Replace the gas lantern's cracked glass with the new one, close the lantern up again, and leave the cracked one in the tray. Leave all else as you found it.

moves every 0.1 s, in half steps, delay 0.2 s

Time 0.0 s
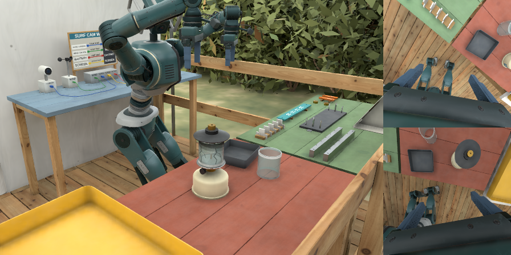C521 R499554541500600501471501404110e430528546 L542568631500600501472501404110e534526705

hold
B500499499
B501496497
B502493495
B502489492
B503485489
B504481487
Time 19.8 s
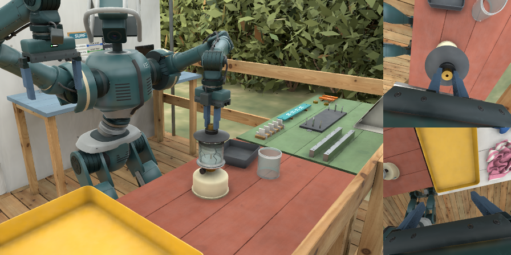C521 R415554446500600500433501425110e355528480 L514598506500600500581500441025e526539580

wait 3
L500496500
hold
hold
L500496500500518500510
L500496500500540500509
L500500500500568500500e504508499
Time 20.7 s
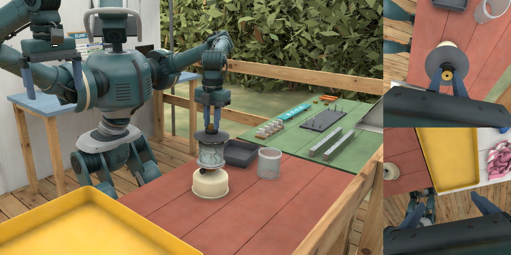C521 R415554446500600500433500425110e355528480 L514598505500600500580500440026e526539580

L500504500500592500500
L500502500500602500500
L500502500500604500500e506516498
L500502500502604499500
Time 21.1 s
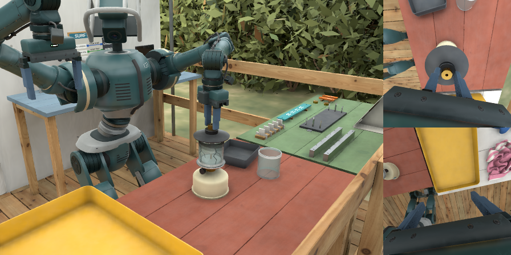C521 R415554446500600500433500425110e355528480 L514598505500600500544500410034e527541580

L500502500500604497500
L500502500500604500500e506512500
L500500500500604500500
L500500500500604500500
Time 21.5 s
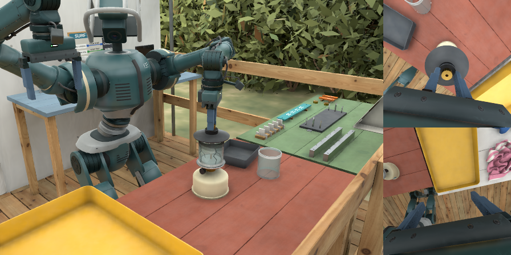C521 R415554446500600500433501425110e355528480 L514598505500600500467500406034e529545579

L500500500500604500500
L500500500500602500500e502508499
L500502500499602498500
L498500501499604498500
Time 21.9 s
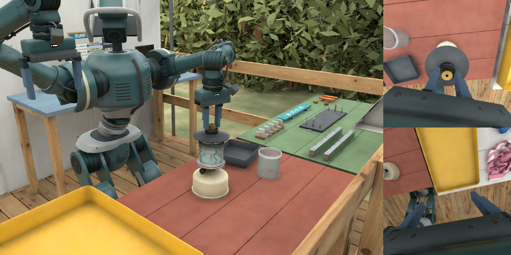C521 R415554446500600500433500425110e355528480 L514598505500600500409500458034e530549579

L498500501502606499500e502508499
L500500500502604499500
L500500500500604500500
L500502500500604500500e502508499
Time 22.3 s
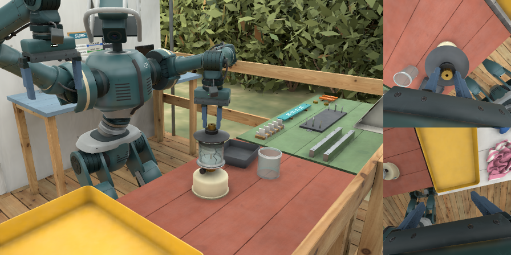C521 R415554446500600500433500425110e355528480 L514598505500600500410500545034e530551579

L502502499499604498500
L499500498499604498500
L500500500500604500500
L500500500500604500500e500504497
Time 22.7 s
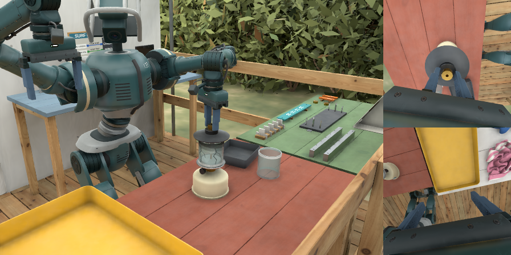C521 R415554446500600500433500425110e355528480 L514599505500600500460500592034e531553578

L500500500500604500500
L500498500499604498500
L500500500499600498500
L500502500500586500500e500502500
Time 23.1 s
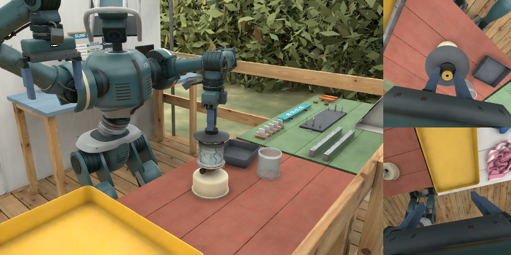C521 R415554446500600500433500425110e355528480 L514598505500600500538500593034e531555578

L500500500500566500500
L500498500500536500500
L500500500500512500500
hold
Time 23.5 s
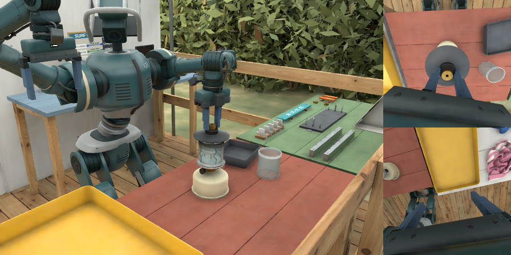C521 R415554446500600500433501425110e355528480 L514598505500600500586500551034e531556578

hold
hold
hold
L500502500
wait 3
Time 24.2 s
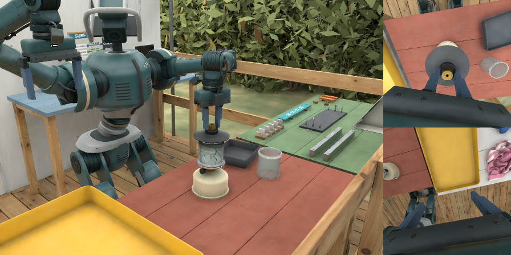C521 R415554446500600500433500425110e355528480 L514599505500600500589500546034e531556578

L500500500500500500485
hold
hold
hold
L498500501500488500500
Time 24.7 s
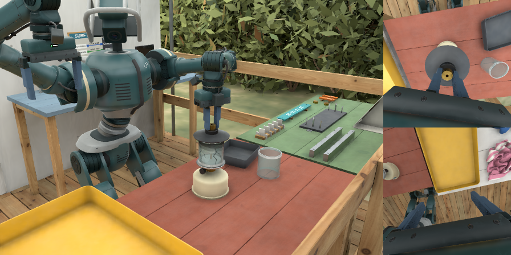C521 R415554446500600500433500425110e355528480 L514599505500600500589500546024e531556578

L498500501500464500500
L500500500500438500500
L500500500500414500500e498492501
L498500501500402500500
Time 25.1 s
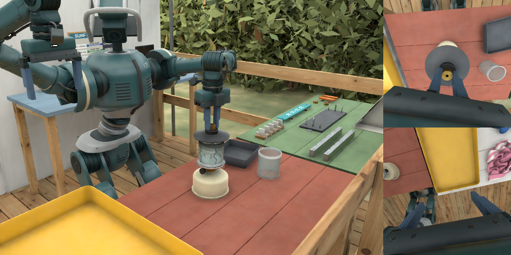C521 R415554446500600500433500425110e355528480 L514599505500600500582500557023e531556578

L497500500500398500500
L499500498501398502500e497490500
L499500498500398503500
L499500498498396501500
